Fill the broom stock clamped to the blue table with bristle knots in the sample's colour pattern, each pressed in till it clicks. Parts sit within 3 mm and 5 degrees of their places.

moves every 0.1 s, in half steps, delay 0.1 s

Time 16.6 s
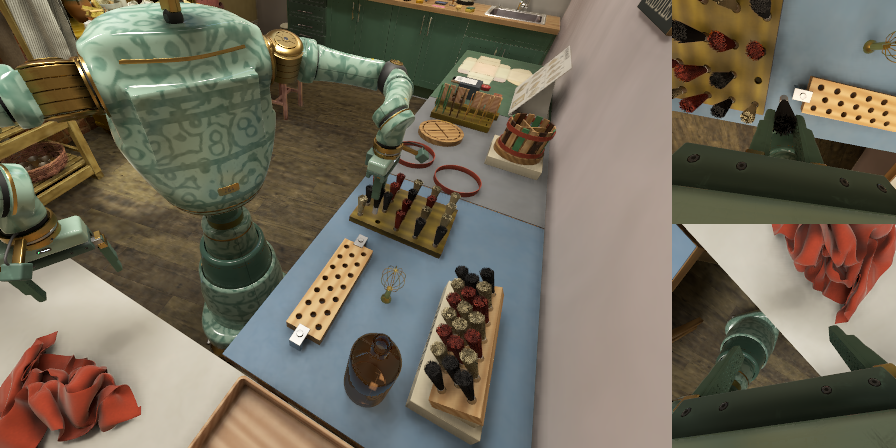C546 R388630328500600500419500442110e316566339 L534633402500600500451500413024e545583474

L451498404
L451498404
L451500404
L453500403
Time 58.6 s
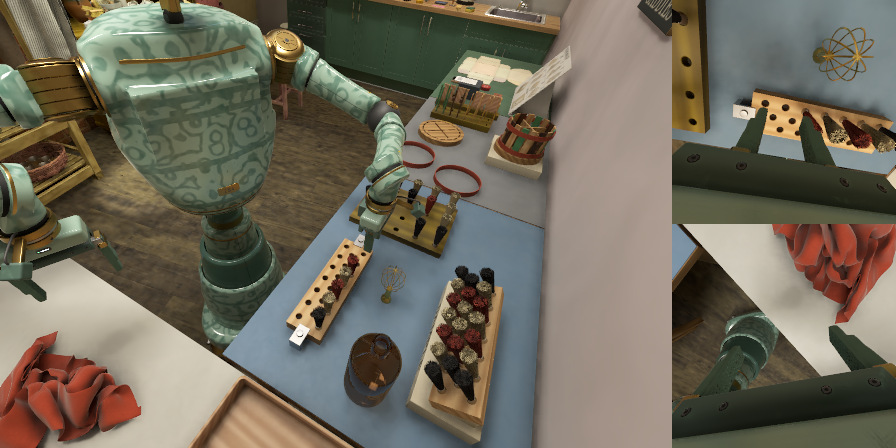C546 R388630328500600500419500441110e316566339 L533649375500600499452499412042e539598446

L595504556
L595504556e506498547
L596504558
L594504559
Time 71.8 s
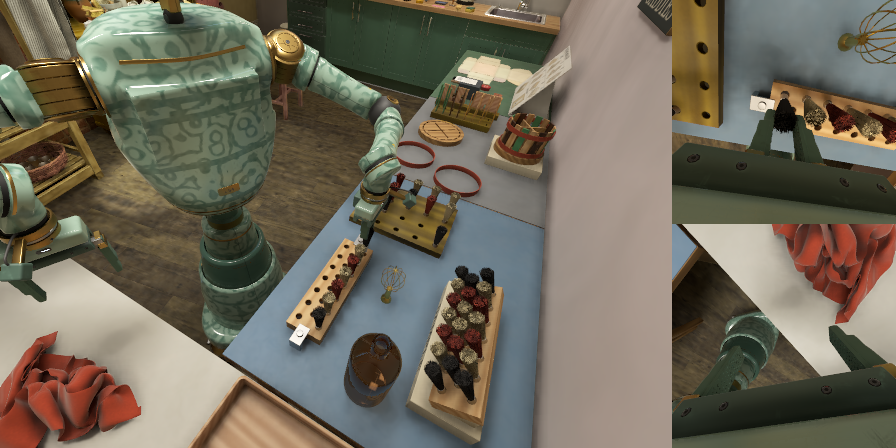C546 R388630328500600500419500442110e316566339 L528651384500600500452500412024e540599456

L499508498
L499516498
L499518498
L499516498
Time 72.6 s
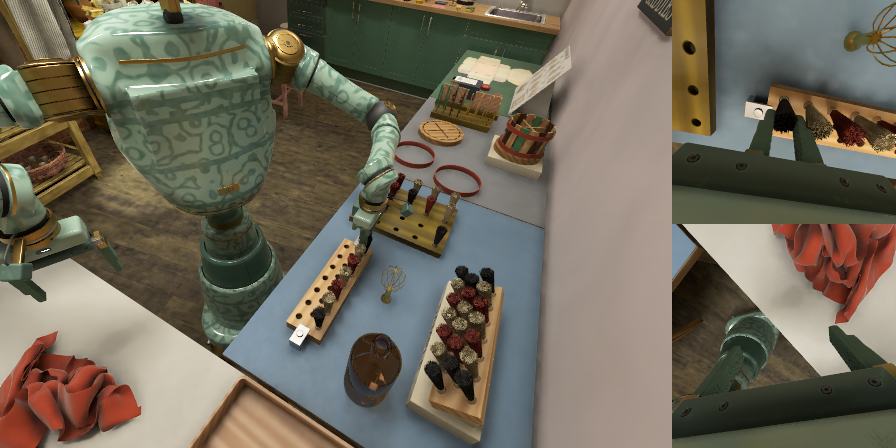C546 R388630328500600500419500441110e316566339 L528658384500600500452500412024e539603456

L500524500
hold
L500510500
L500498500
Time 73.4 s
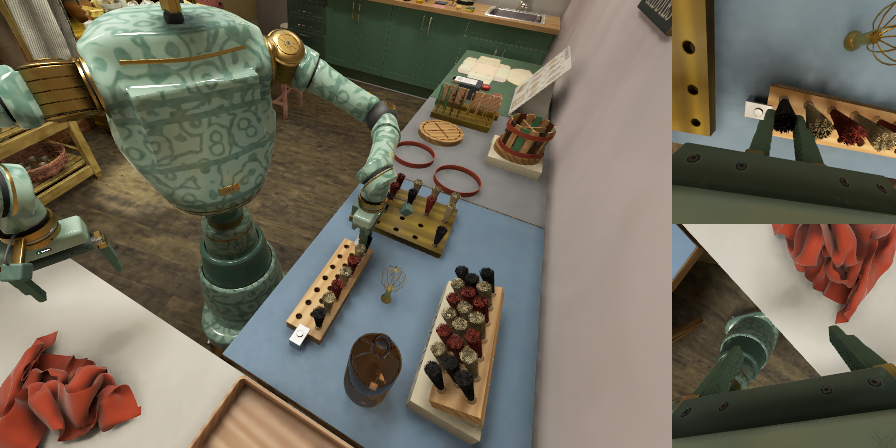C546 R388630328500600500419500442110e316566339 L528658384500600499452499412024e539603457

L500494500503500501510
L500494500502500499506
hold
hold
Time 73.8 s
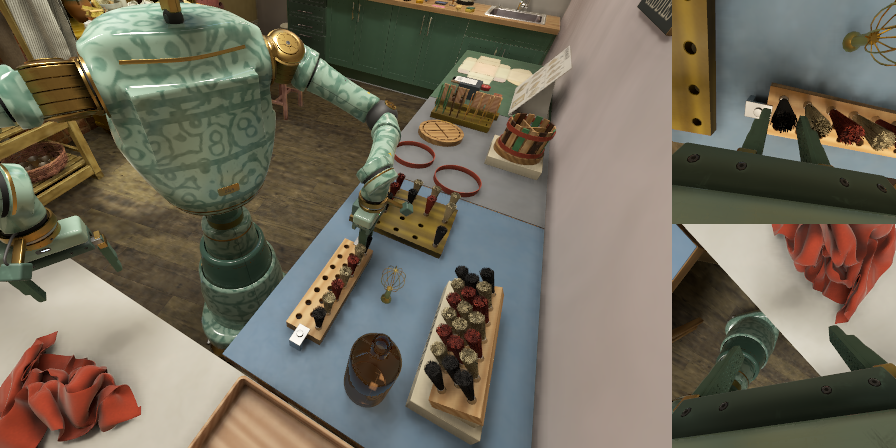C546 R388630328500600500419500442110e316566339 L528657384501600500452500412034e539602456

L500500500501500502500
hold
L501494502
L506470503
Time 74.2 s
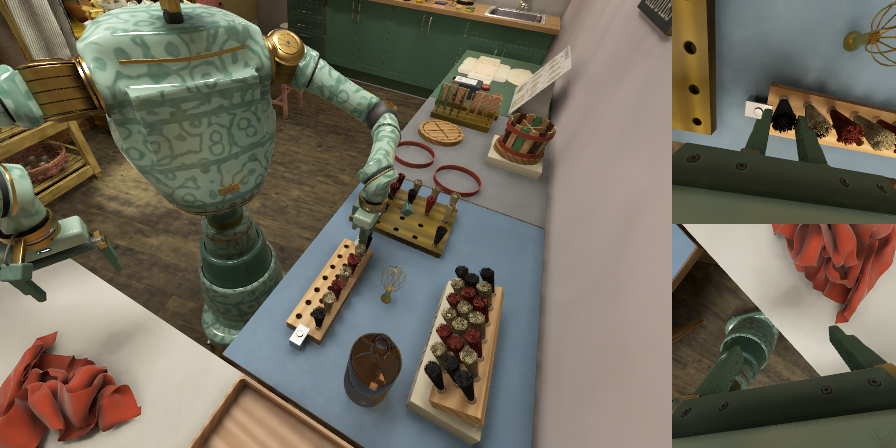C546 R388630328500600500419500442110e316566339 L528657384500600500452500412030e539602456

L517446506500500500512
L549454513e511478515
L584478521500500500500
L599496523
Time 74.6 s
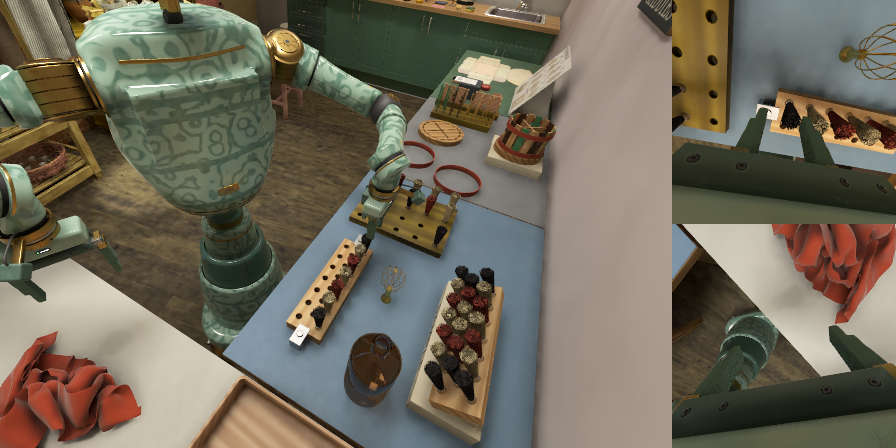C546 R388630328500600500419500441110e316566339 L536649386500600500452500412042e541598458

L604502523
L601506522
L602506524499500498500
L602506524
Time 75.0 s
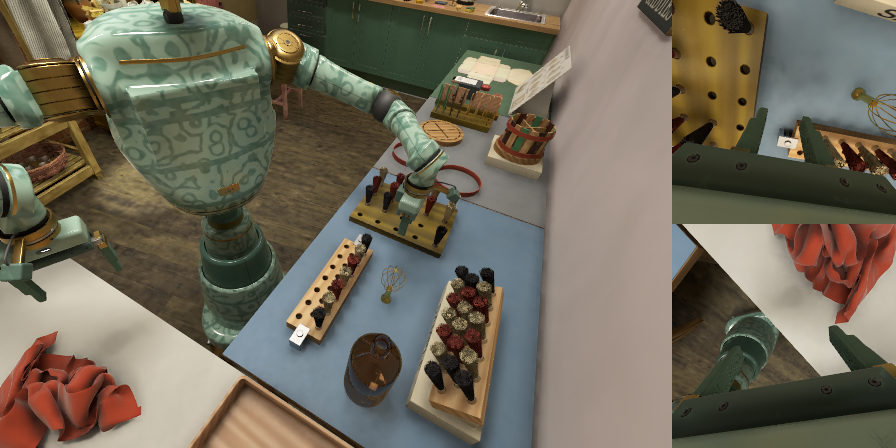C546 R388630328500600500419500442110e316566339 L558650390499600500452500412042e542596461

L599506523
L588506521
L575504517
L554502510
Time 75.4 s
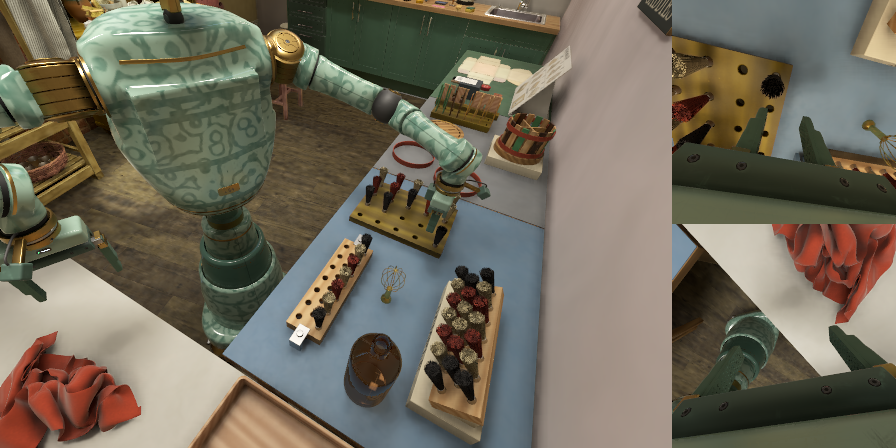C546 R388630328500600500419500442110e316566339 L577652395499600500452499412042e542596459

L536500507
L518500503
hold
hold
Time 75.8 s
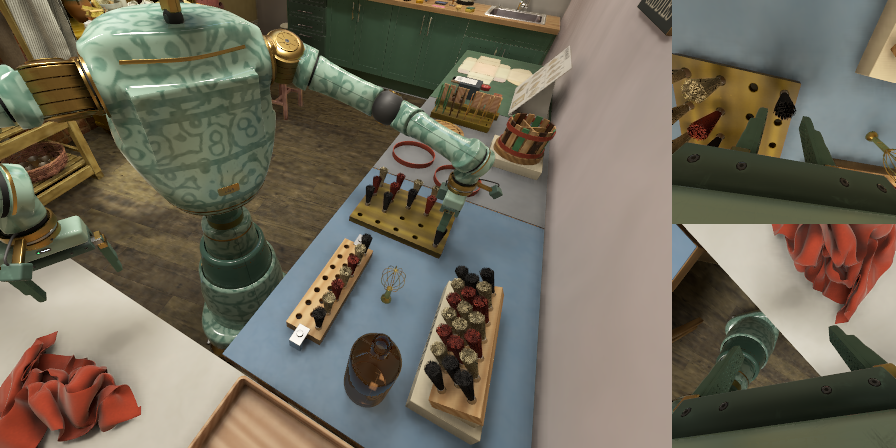C546 R388630328500600500419500442110e316566339 L584652397499600500452500413042e542595456

L500498500
L500502500
L497518499
L496534500
L498536501
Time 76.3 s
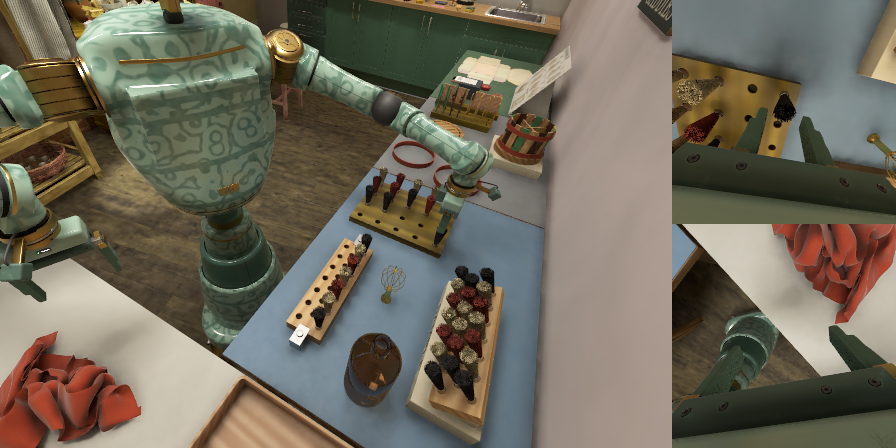C546 R388630328500600500419500442110e316566339 L584655397500600500452500412042e542595456

L498530501
L498516501
hold
hold
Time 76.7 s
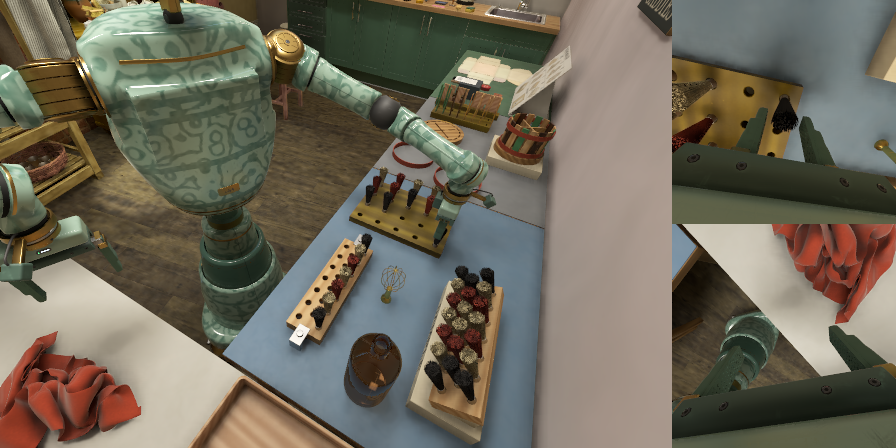C546 R388630328500600500419500442110e316566339 L584660397500600500452500412042e541598455

L500500500500500500460
L500500500500500500460
L500498500500500500470
hold
hold
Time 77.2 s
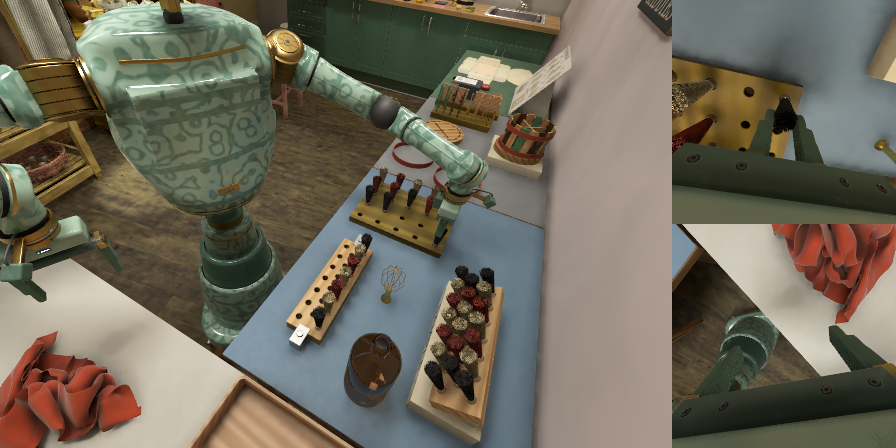C546 R388630328500600500419500442110e316566339 L584660397500600500452500412024e541598455

hold
L498470501
L497440499
L492412498
L480400493
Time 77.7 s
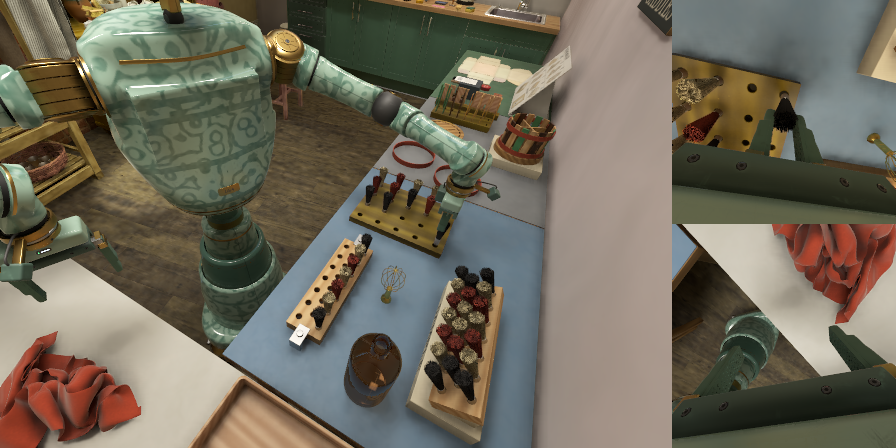C546 R388630328500600500419500442110e316566339 L583652396500600500452500412024e542596456

L457408481
L433428467
L412458456
L400482452
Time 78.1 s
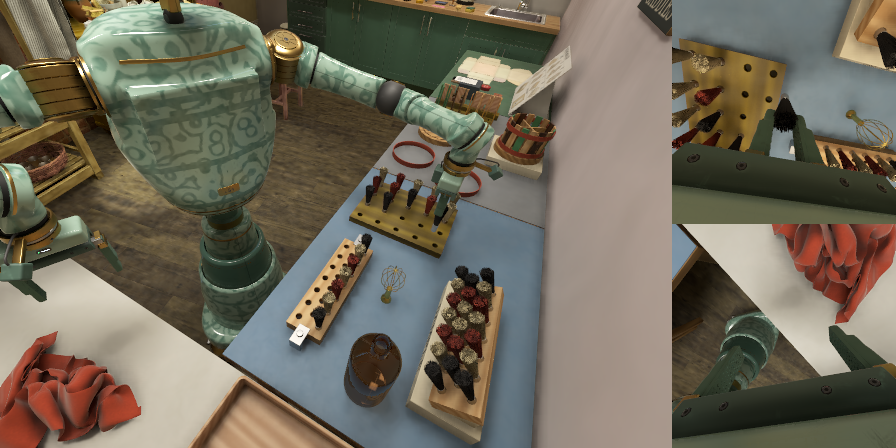C546 R388630328500600500419500442110e316566339 L573634391501600500452500413024e544589458

L396496449
L395500447
L396502445
L398502444e487508450
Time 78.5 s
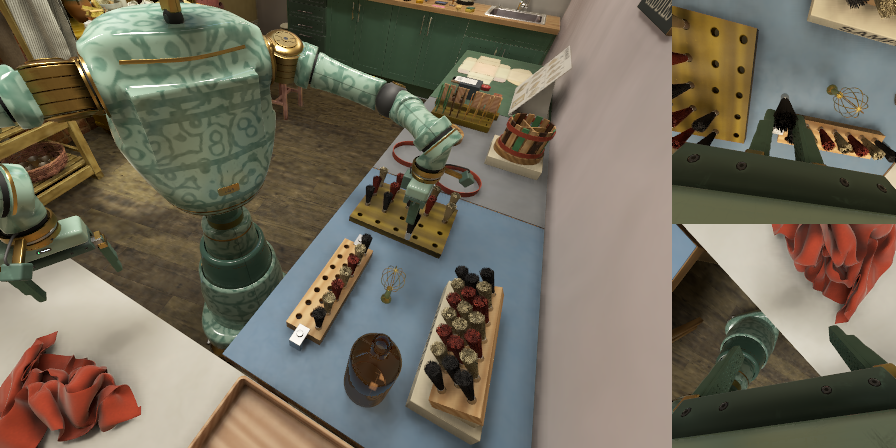C546 R388630328500600500419500442110e316566339 L552633380501600500452500413024e543588453

L401500442e482508441
L402500439e479504436
L406500437e475500429
L406500434e469500426
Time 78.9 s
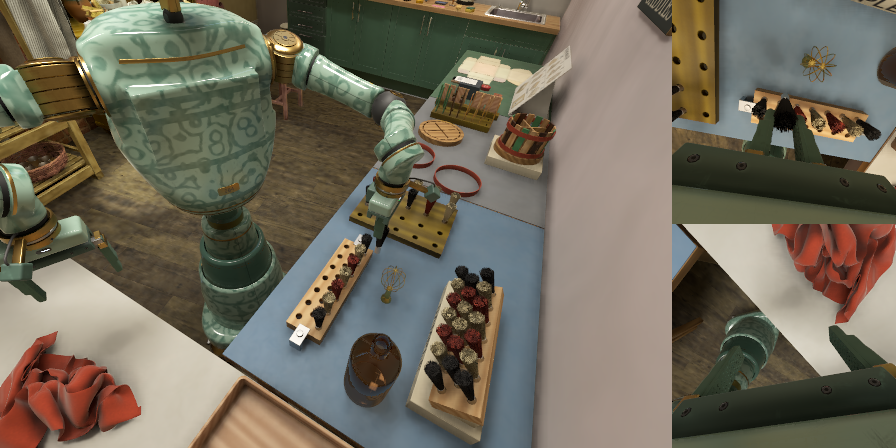C546 R388630328500600500419500442110e317566339 L530633368500600500452500413024e540589441

L410498432e462498423
L411498431e455498422
L411500431e449496421
L411504431e442498425
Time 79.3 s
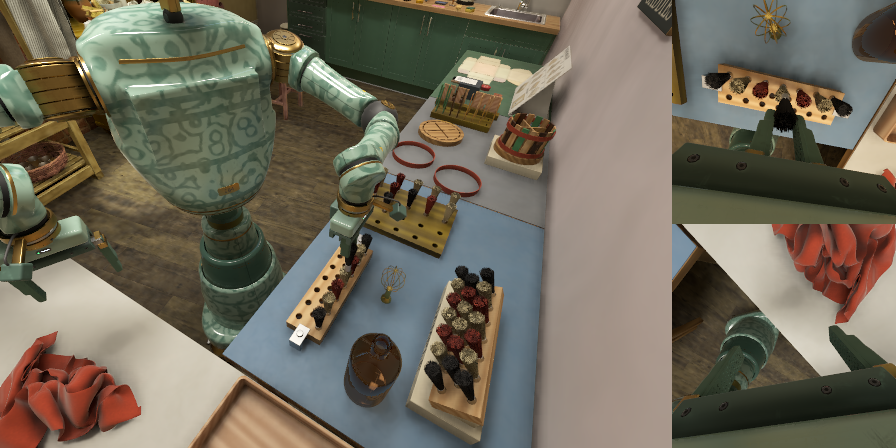C546 R388630328500600500419500442110e317566339 L511633353500600501452500413024e532589424

L420518433e438510432
L432540438
L458562455
L484570472
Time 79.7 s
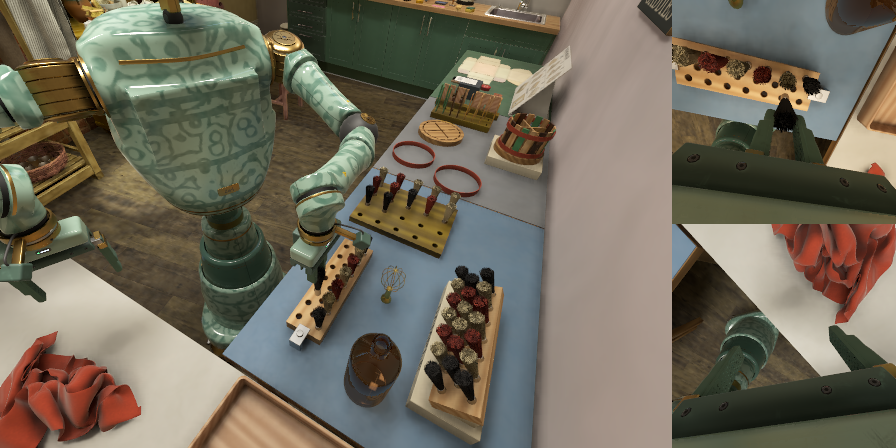C546 R388630328500600500419500442110e317566339 L494639339500600501451501413024e518591409

L497562488
L501544495
L503522498
hold
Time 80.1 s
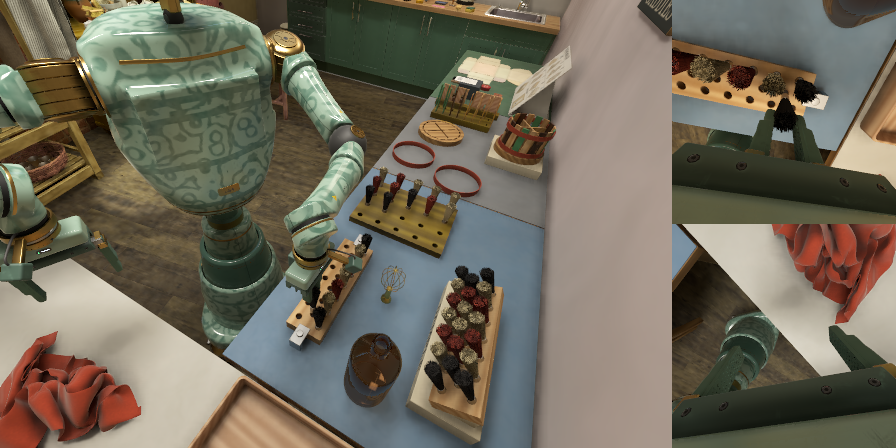C546 R388630328500600500419500441110e316566339 L493650337500600500452500413024e512597407

hold
hold
L499508503
L499516503
L500518500
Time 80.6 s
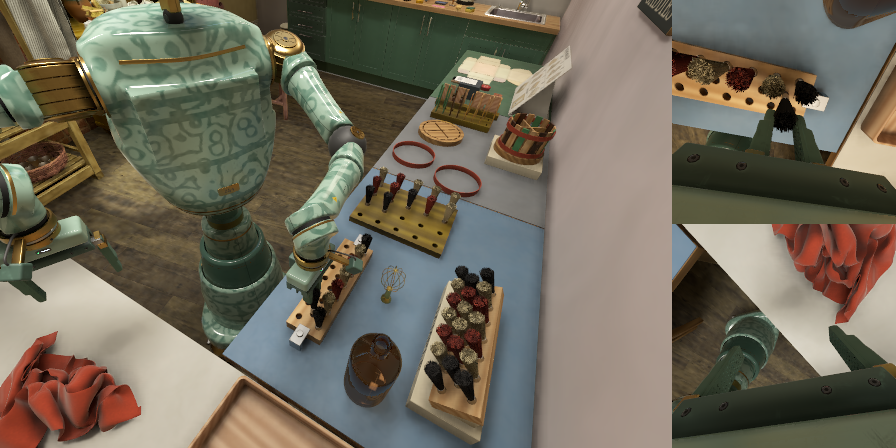C546 R388630328500600500419500442110e316566339 L493651337500600500452500413024e512598407

L500516500
L498524501
L501532502
L500530500
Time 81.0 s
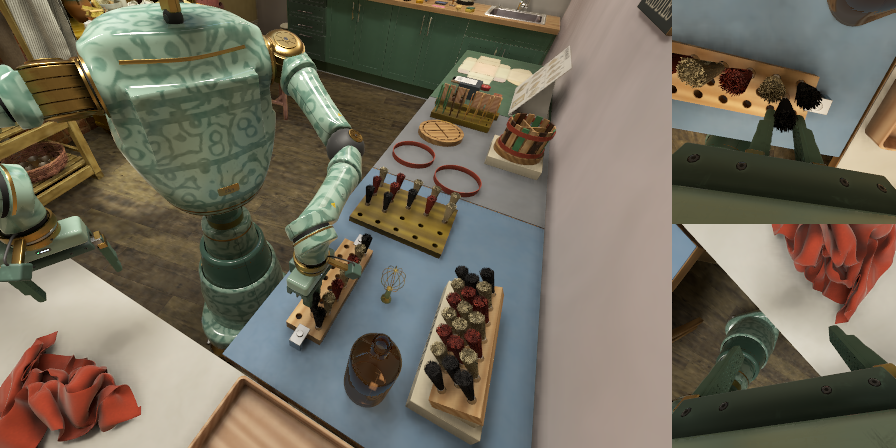C546 R388630328500600500419500442110e316566339 L493656337500600500452500413024e511600408

L500522500
L501524502
L501522502
L501508502
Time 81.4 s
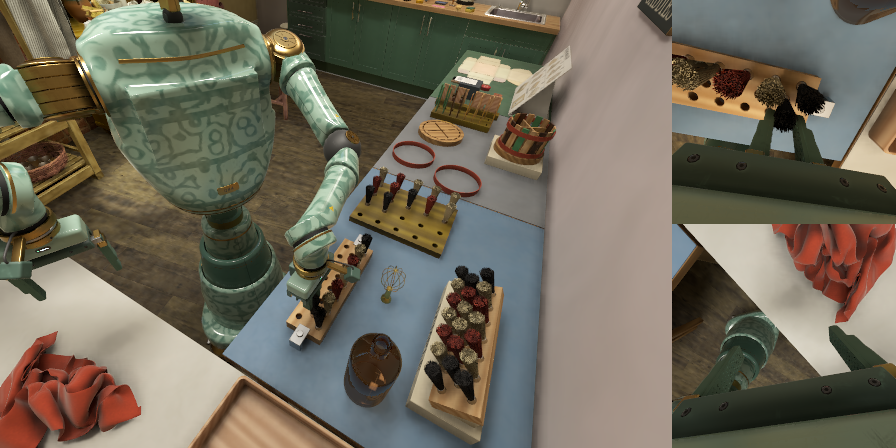C546 R387630329500600499419500441110e316566339 L493658337500600500452500413024e510601407

L501496502
L501494502
hold
L501492502
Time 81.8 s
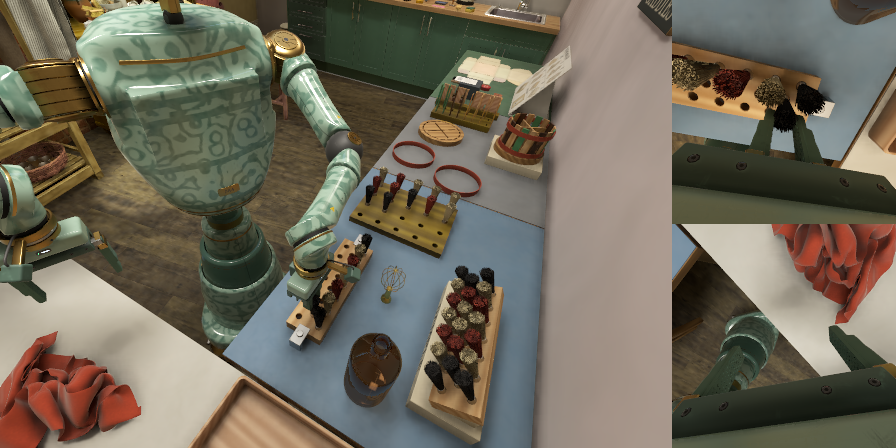C546 R388630328500600500419500442110e316567339 L493658337500600500452500413024e511601408

hold
L501492502500500500510
L501492502500500500506
hold
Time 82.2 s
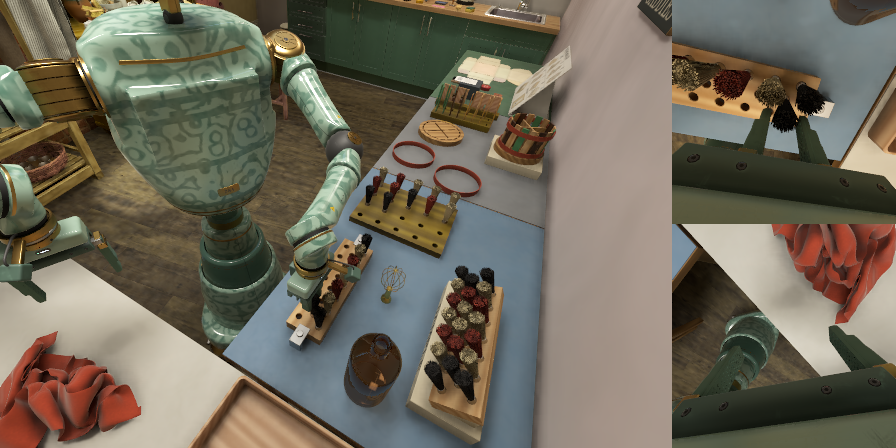C546 R388630328500600500419500442110e316566339 L493657337500600500452500413034e511601408

L498500501
L499496503
L504470511
L513444527500500500512
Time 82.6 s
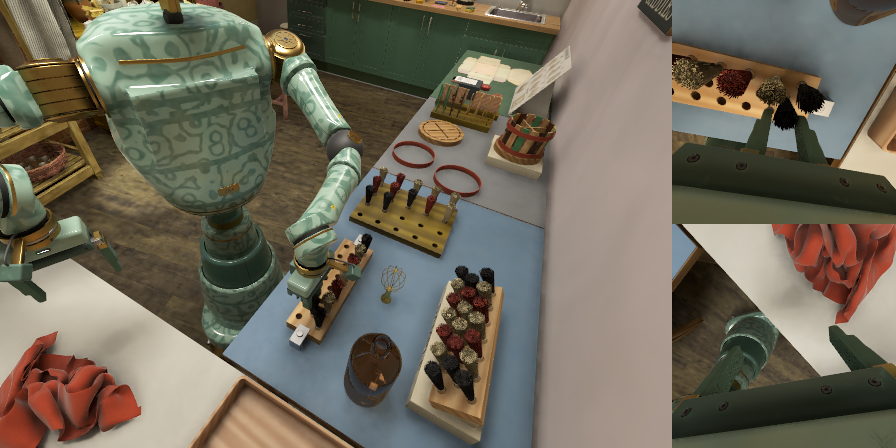C546 R388630328500600500419500442110e316566339 L493656337500600500451500413030e511600408

L531452558
L547478586
L555498600
L557504603
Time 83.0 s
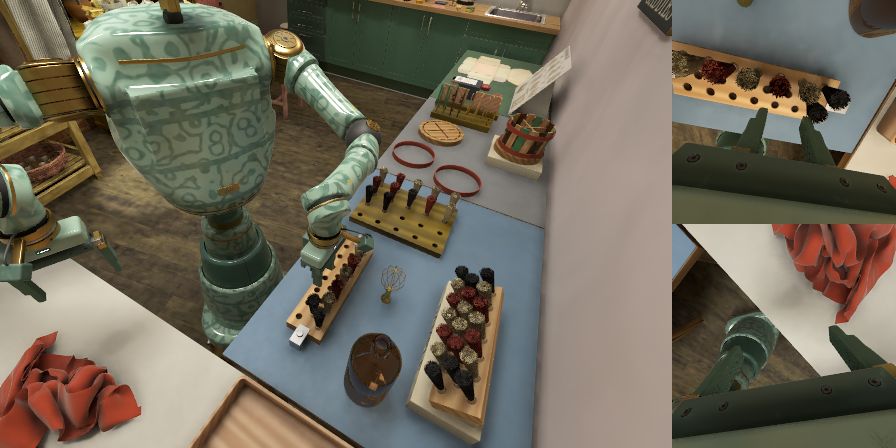C546 R388630328500600500419500442110e316566339 L501648350500600499451499413042e523598417

L556504604e555508600
L556504604e548506602
L557506603e541500603
L556506601e535494604
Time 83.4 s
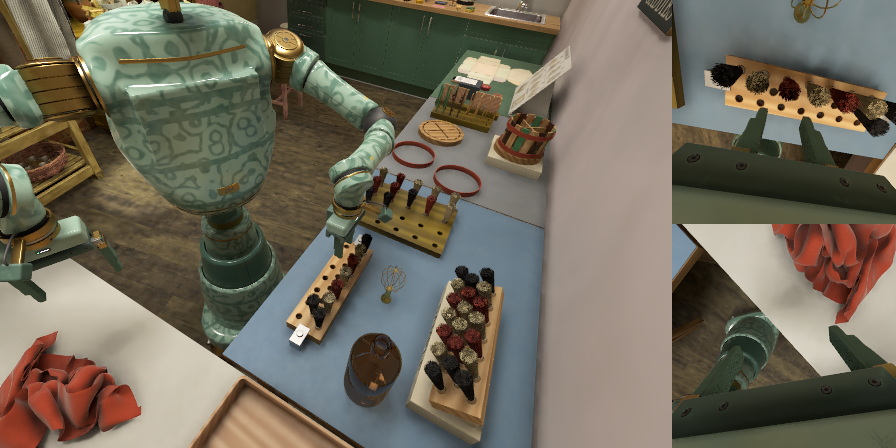C546 R388630328500600500419500442110e316566339 L514649371500600499451499413042e535599438

L556504601e527490607
L556504601
L556504601
L556504601503500501500
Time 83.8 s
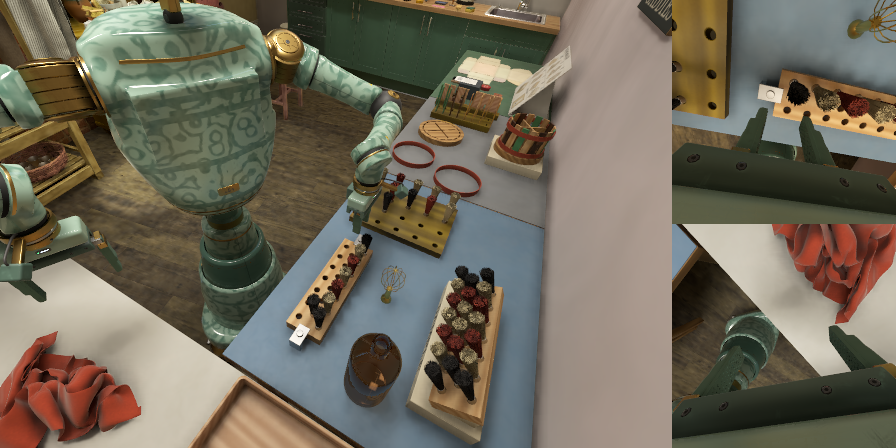C546 R388630328500600500419500442110e316566339 L526650392500600499452499413042e541597461

L556504601
L557504599
L555504600
L555504600
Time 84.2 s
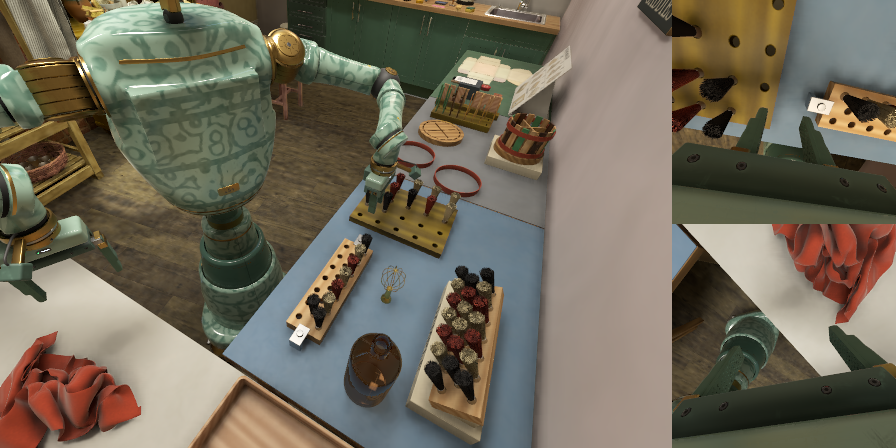C546 R388630328500600500419500442110e316566339 L539651414500600500452500413042e542590484

L557502599
L556502597
L550502587
L543502574
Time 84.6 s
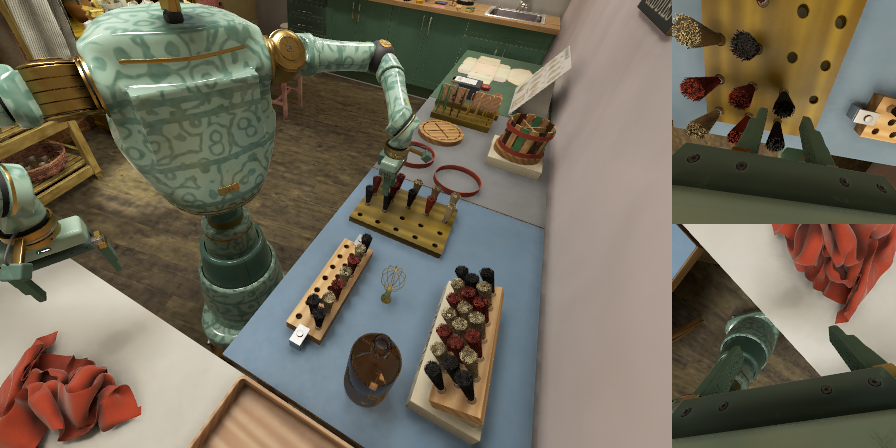C546 R388630328500600500419500442110e316566339 L551652435500600500451500413042e538576502

L532502555500498500500
L522502538
L511500519
hold
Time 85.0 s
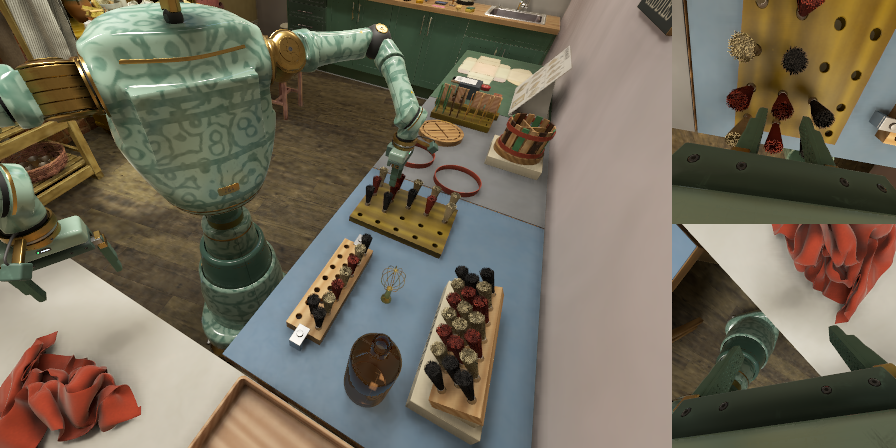C546 R388630328500600500419500442110e316566339 L557652445500600500452500412042e534568508

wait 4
L498500501
hold
hold
L500500500
hold
L500502500
L500518500
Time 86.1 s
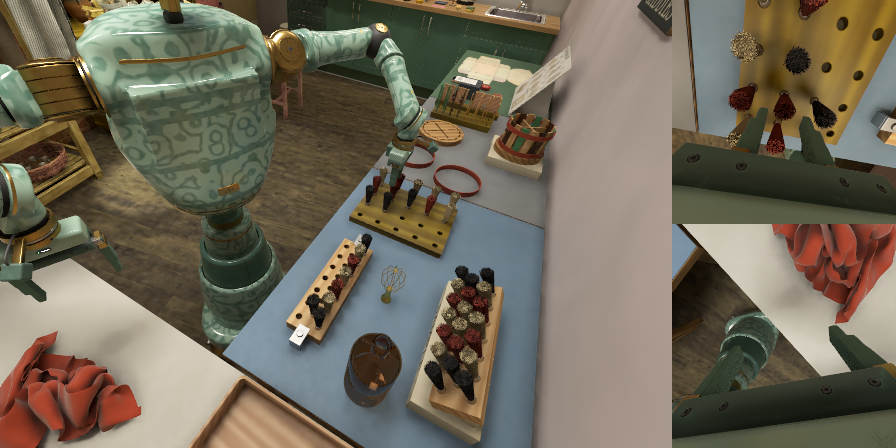C546 R388630328500600500419500441110e316566339 L557652445500600500452500412042e534568509

L500536500
L501538502
L500528500
L500514500
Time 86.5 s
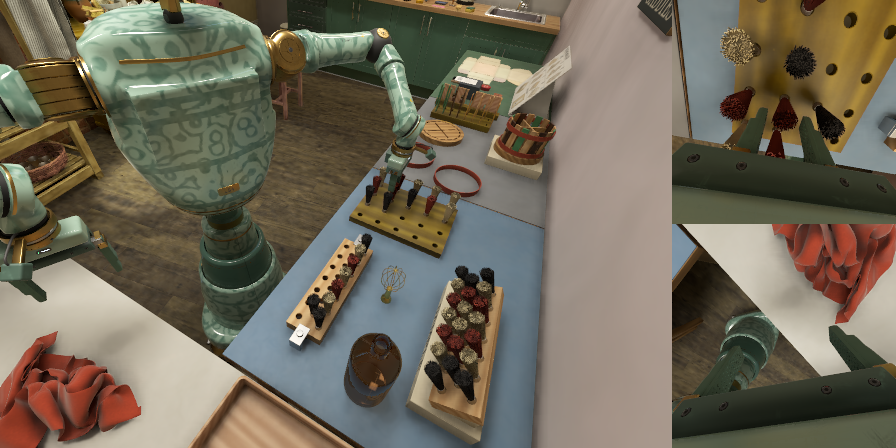C546 R388630328500600500419500442110e316566339 L557659445500600500452500412042e535570507

L500504500
hold
L498500501500500500460
L500500500500500500460
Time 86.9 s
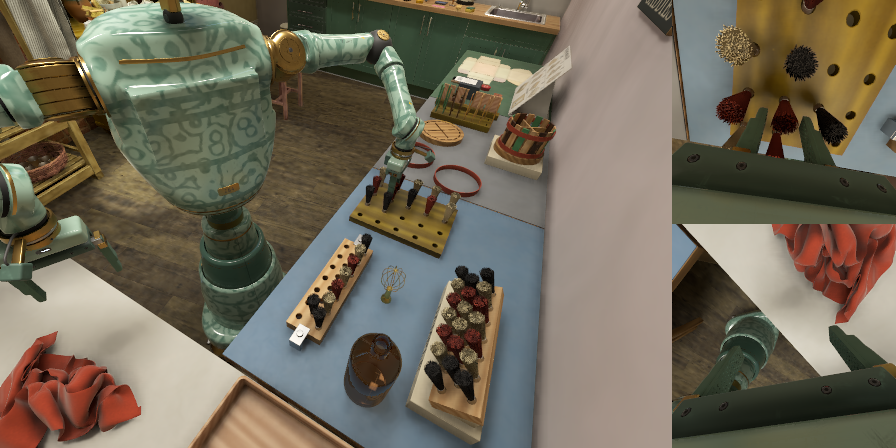C546 R388630328500600500419500442110e316566339 L557660445500600500452500412039e535571507

L500500500500500500474
hold
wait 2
L500472500
L498442501
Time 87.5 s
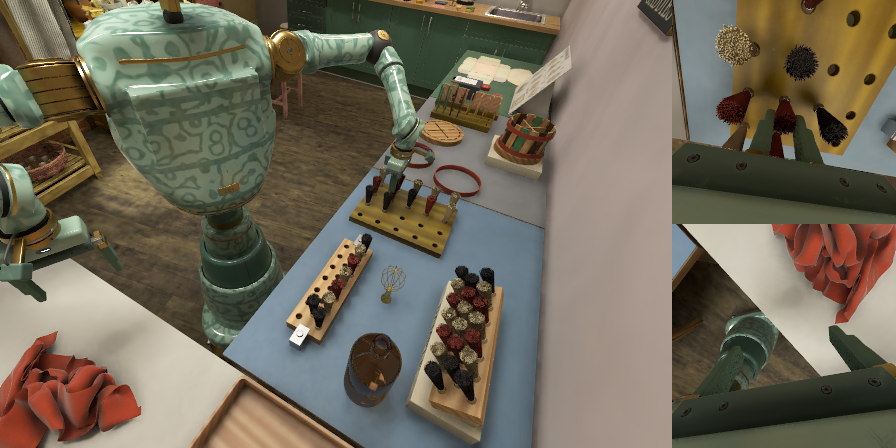C546 R388630328500600500419500442110e316566339 L557660445500600500452500412024e535571507

L495416496
L489402485
L477408465
L462426443
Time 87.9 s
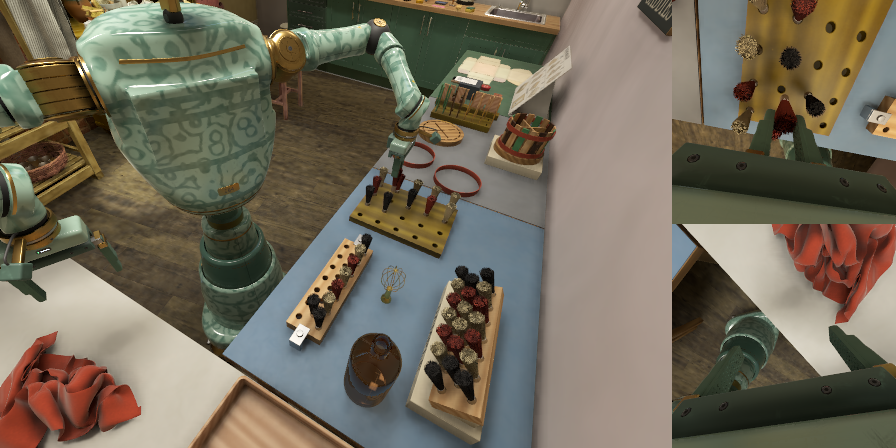C546 R388630328500600500419500442110e316566339 L556641443501600500452500412024e533565510

L453454423501502502500
L448478410
L445494405
L442500404
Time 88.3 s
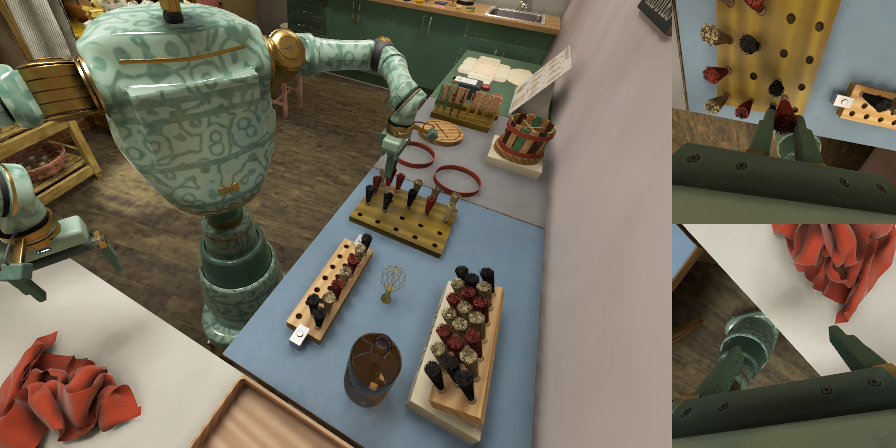C546 R388630328500600500419500442110e316566339 L546633426500600500452500412024e538575501

L442500404
L443500406
L444500408
L443500406
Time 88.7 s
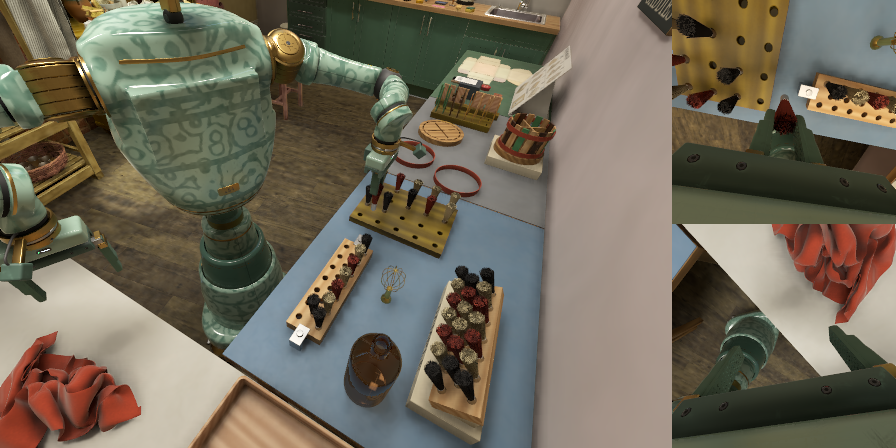C546 R388630328500600500419500441110e317566339 L533633406500600500452500413024e543589480

L443500406
L443498406
L444498408
L444500408
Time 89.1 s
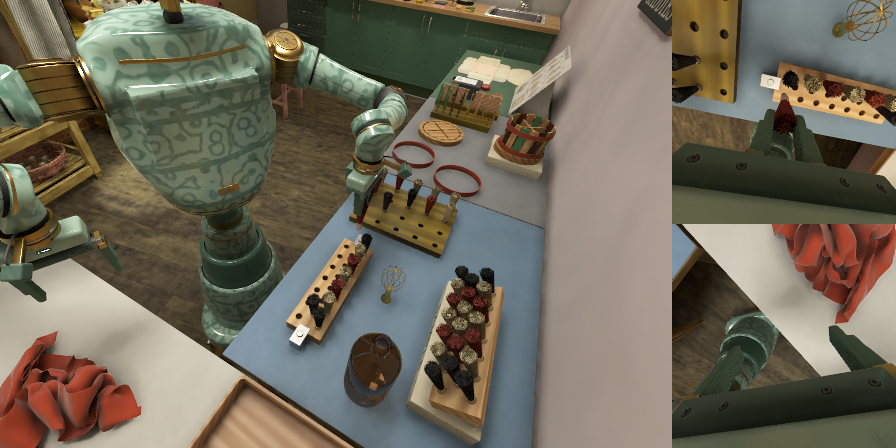C546 R388630328500600500419500442110e317566339 L521633386500600501452500413024e543592457

L446500407
L445498405497500499500e459506401
L443498406e451506404
L444504408e446506411
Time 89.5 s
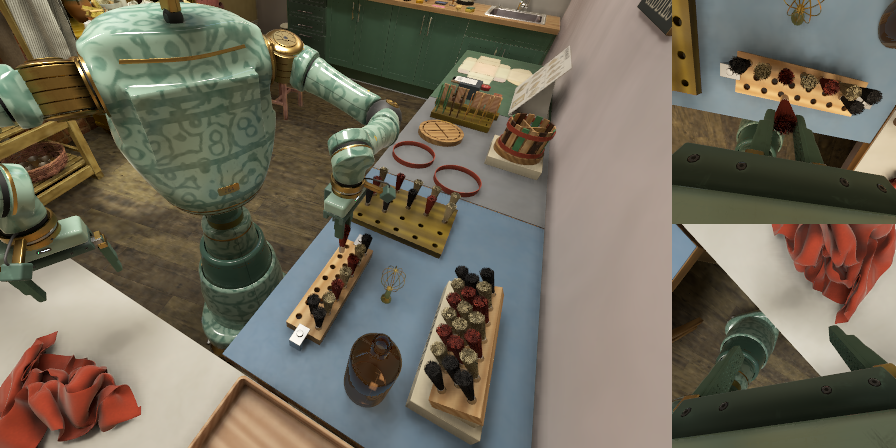C546 R388630328500600500419500441110e317566339 L508633365500600501451501413024e536592434

L453526414e441520423
L463550424
L480566449
L494572473
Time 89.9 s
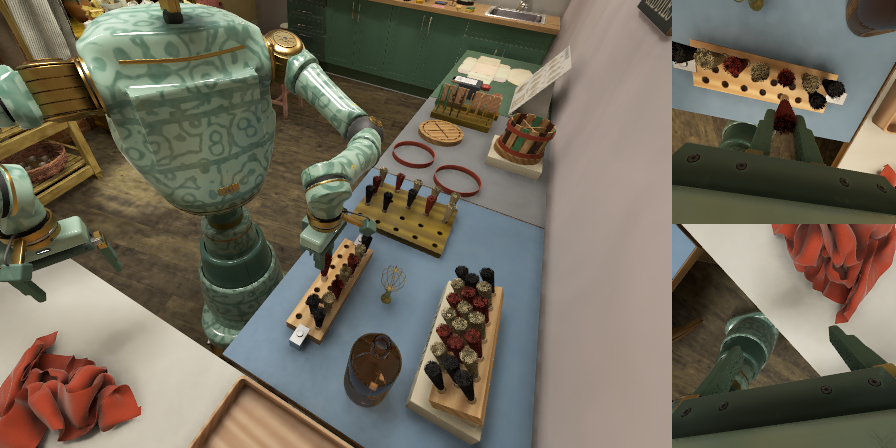C546 R388630328500600500419500442110e316566339 L499640348500600501451501413024e524596417

L503560489
L504542495
L502522499
hold
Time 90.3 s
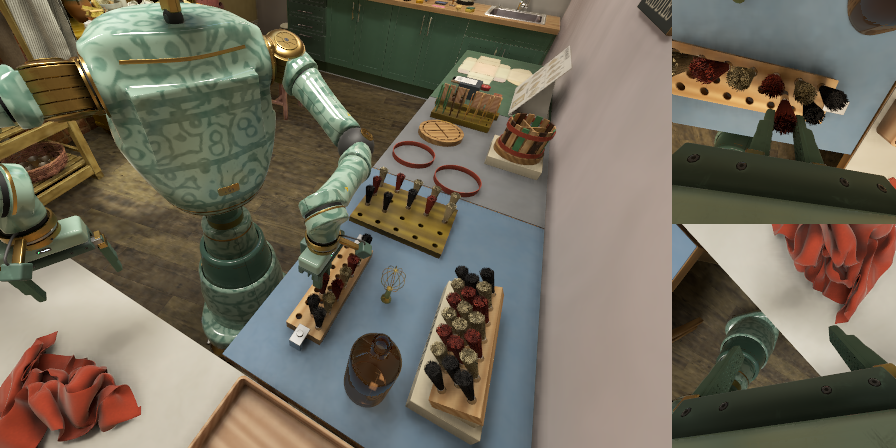C546 R388630328500600500419500442110e316566339 L498651346500600500451500413024e518603415

L501500502
hold
hold
hold
L501508502
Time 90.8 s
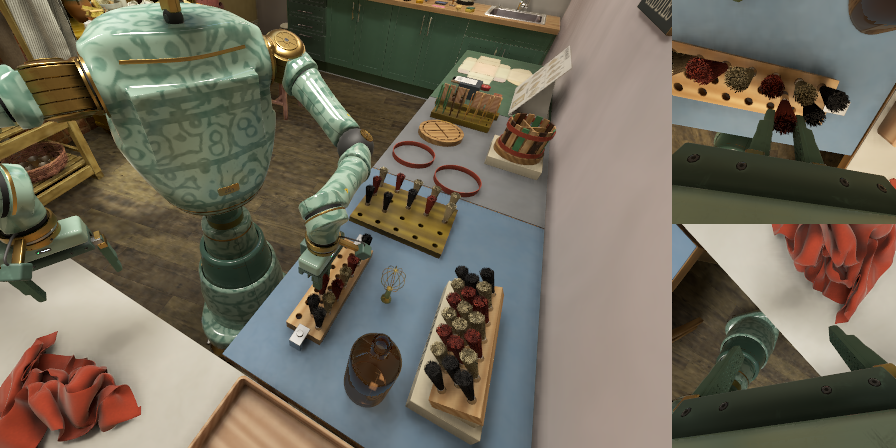C546 R388630328500600500419500442110e316566339 L498651346500600500452500413024e518603416

L501516502
L501518502
L500518500
L500526500
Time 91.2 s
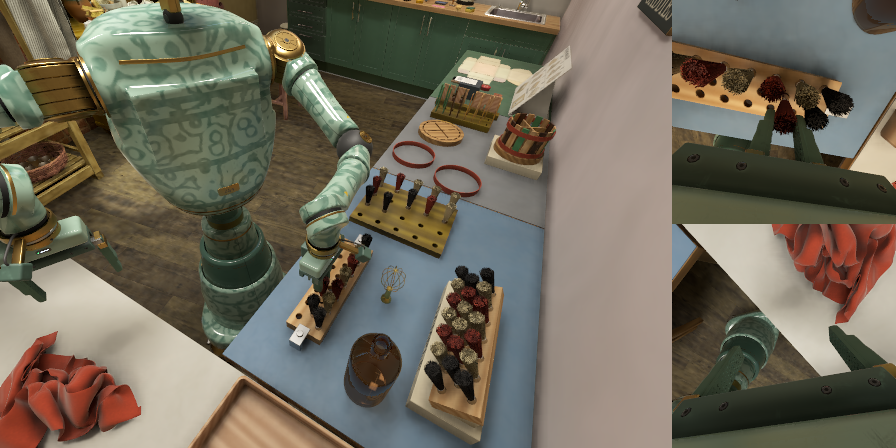C546 R388630328500600500419500442110e316566339 L499654346500600500452500412024e518605416

L500532500
L500528500
L500522500
L501522502
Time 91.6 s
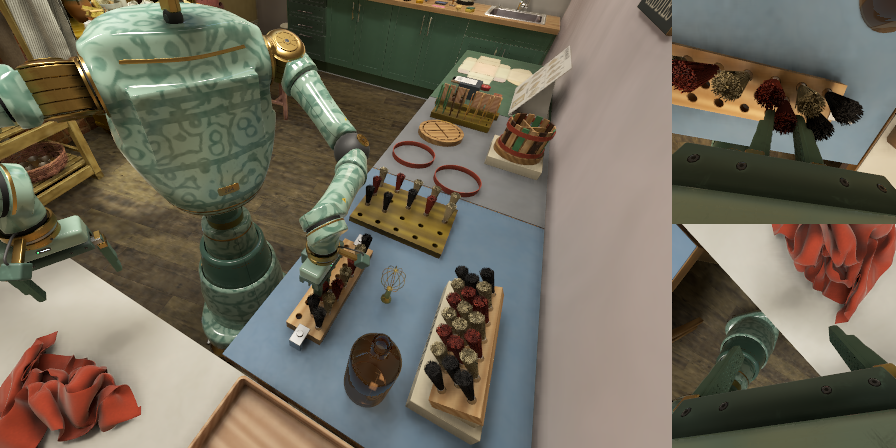C546 R388630328500600499419500441110e316566339 L499659346500600500452500412024e516607416

hold
L501508502
L501496502
L501492502
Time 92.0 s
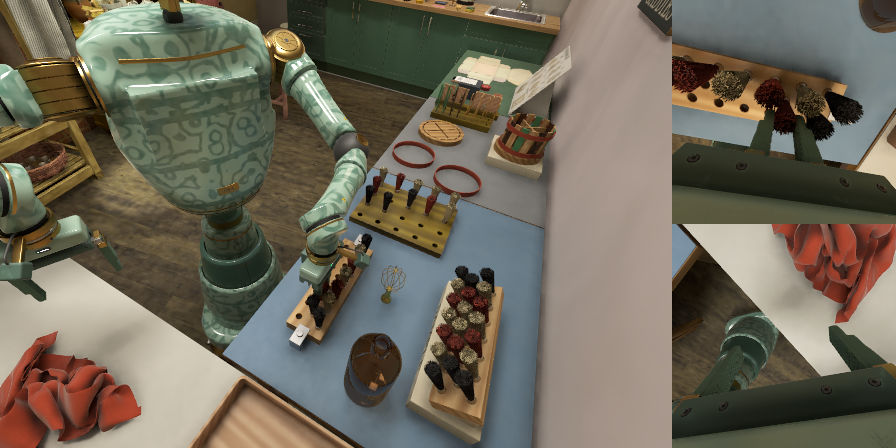C546 R388630328500600500419500442110e316566339 L499659346500600500452500412024e516607416

hold
hold
hold
L500492500500500500510
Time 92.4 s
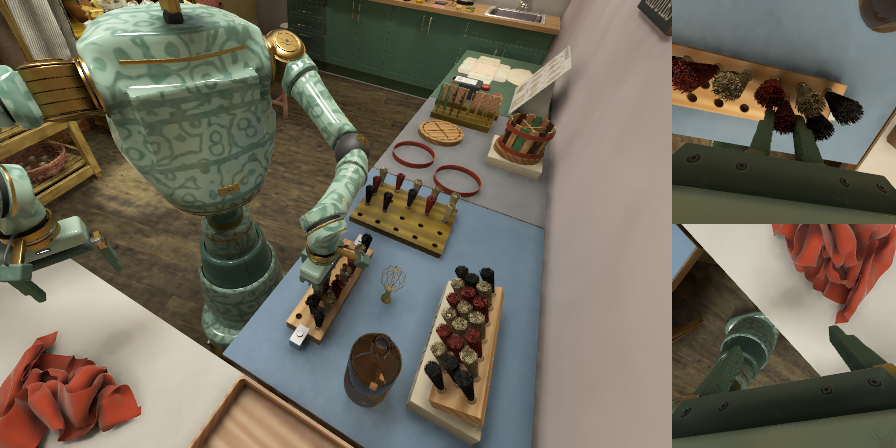C546 R388630328500600500419500442110e316566339 L499659346500600500452500412024e517607417

L500492500499500498506
hold
L499500503
L502496503
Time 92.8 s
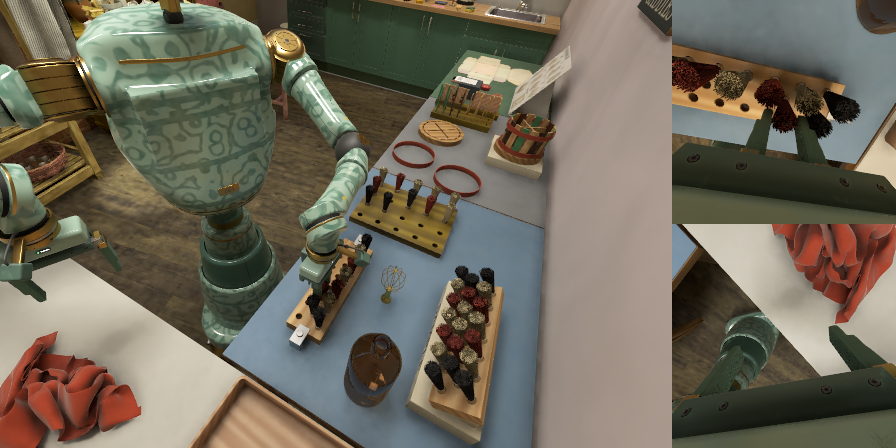C546 R388630328500600500419500442110e316566339 L499658346500600500452500412030e517606416

L507468508e509492504
L517442518501500502512
L546448540
L576470562
